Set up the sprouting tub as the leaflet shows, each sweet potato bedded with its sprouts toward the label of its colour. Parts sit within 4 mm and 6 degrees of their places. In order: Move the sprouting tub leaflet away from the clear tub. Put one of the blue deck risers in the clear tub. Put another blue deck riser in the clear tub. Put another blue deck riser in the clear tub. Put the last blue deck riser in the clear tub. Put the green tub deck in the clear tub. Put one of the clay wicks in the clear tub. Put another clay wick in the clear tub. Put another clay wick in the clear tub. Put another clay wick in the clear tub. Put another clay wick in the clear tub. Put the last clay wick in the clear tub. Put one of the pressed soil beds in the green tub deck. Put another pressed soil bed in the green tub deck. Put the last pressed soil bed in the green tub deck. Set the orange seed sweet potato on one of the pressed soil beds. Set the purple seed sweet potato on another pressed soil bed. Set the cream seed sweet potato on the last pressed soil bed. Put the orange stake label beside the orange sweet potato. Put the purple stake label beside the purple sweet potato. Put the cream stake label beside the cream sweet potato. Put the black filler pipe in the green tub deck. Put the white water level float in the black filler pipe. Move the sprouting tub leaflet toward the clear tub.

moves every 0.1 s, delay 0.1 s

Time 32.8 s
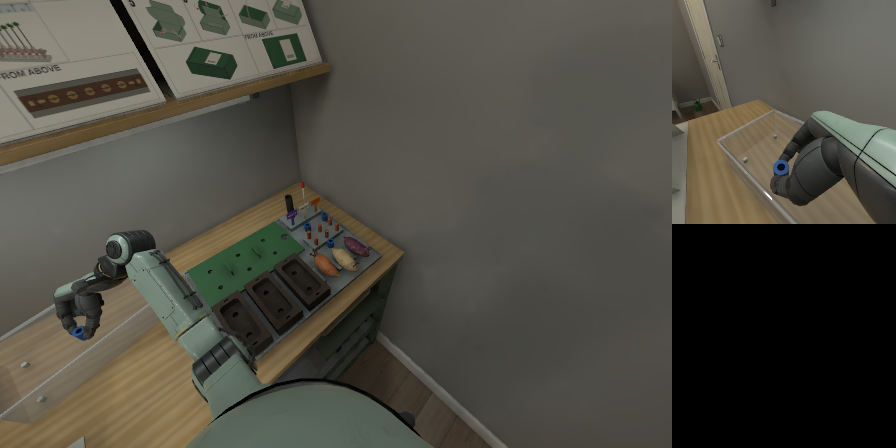C546 R346654312486582444402498521010t519536648i521575650m508554576r486551567e445641288

R474510484498490500500
R470512481499489500500
R472511479499489500500t502510498r500501500
R476510481499491500500
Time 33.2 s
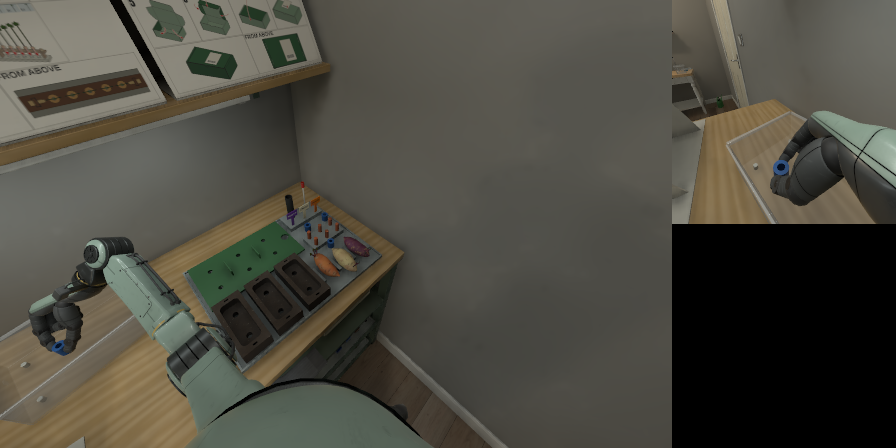C546 R335659304496580440400499505010t519536648i521575650m508554576r486551567e436633289

R478510482499492500500
R478511478500492500500
R480514470502492500500
R485517466503494501500
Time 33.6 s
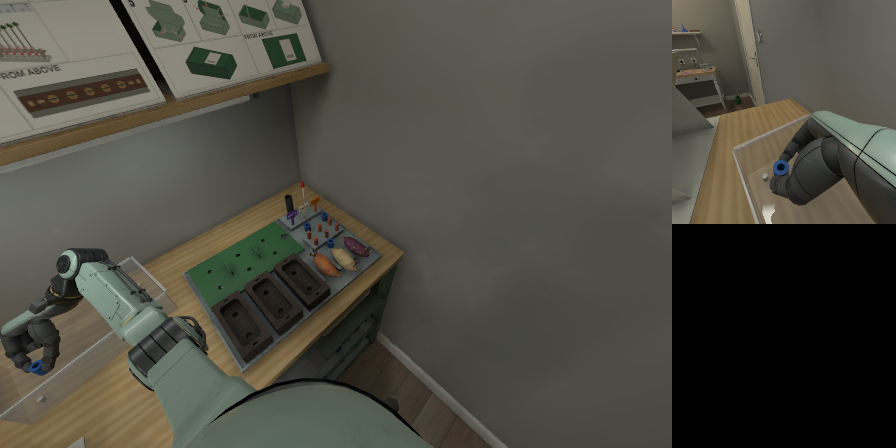C546 R325664294505579439400500491010t520535649i521575650m508554576r486552567e426622289

R493517471503498502500
R499515482503500502500
R501512493
R501508499500501501500
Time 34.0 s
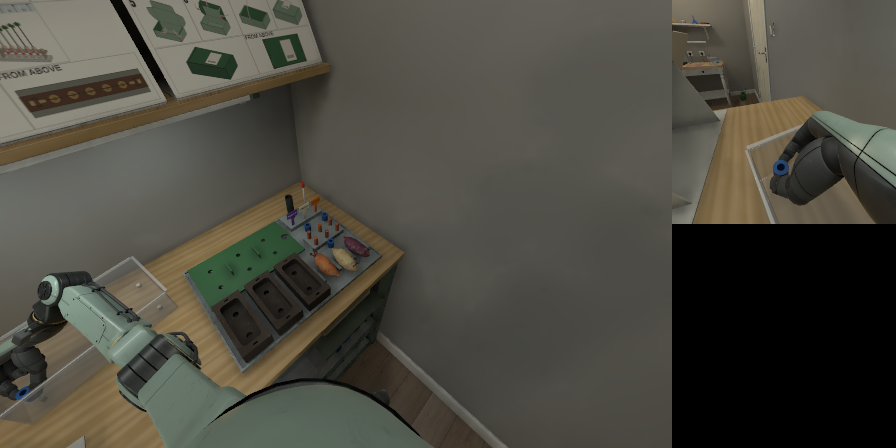C546 R322671283506582443401498487010t520535649i521575650m508554576r486552567e424624283

R500505500
R500503500
R500501500
hold
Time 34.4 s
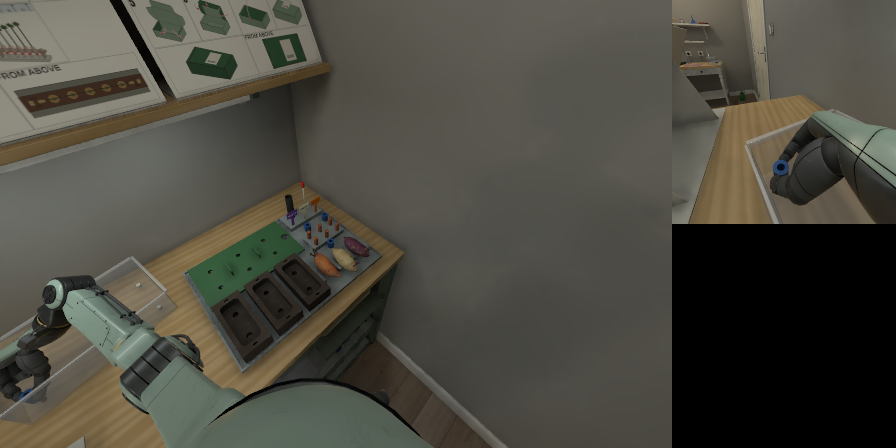C546 R323673283505582443401498488010t520535649i521575650m508554576r486552567e424626282

hold
hold
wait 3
R500504500500499499500
R500508499501499498500
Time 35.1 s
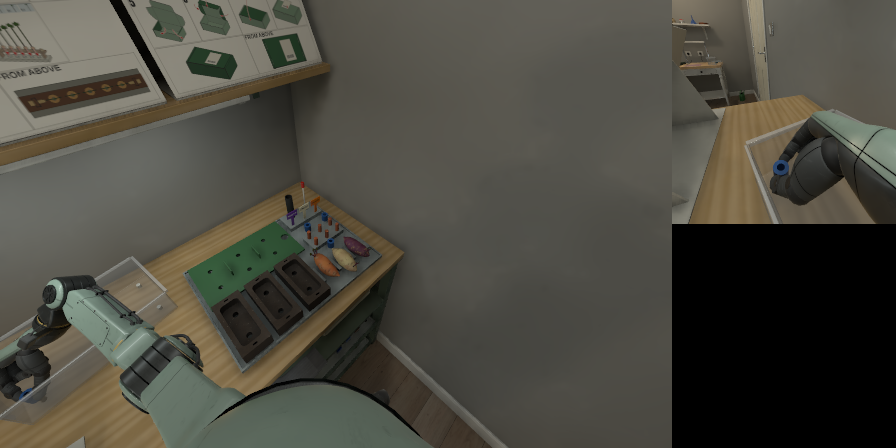C546 R322673283505582443401498488010t520535649i521575650m508554576r486552567e424626282

R500509499
R500509500
R500505501
hold
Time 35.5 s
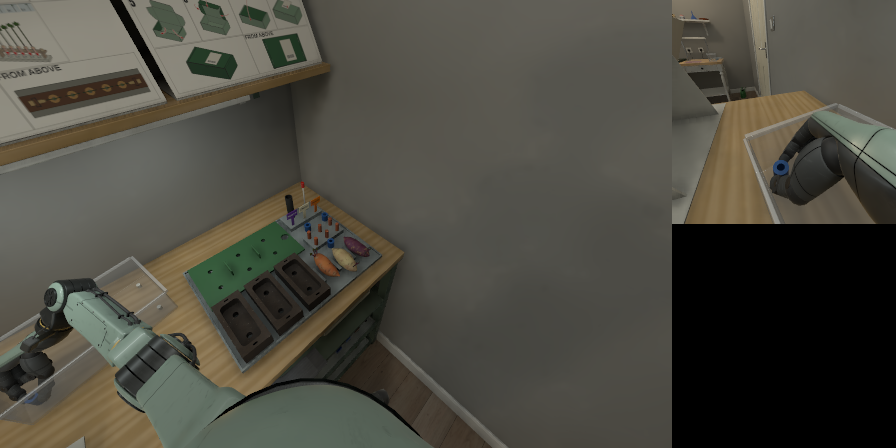C546 R323677283507582443401499487010t520535649i521575650m508554576r486552567e423624282

R500500500
hold
hold
R500502500
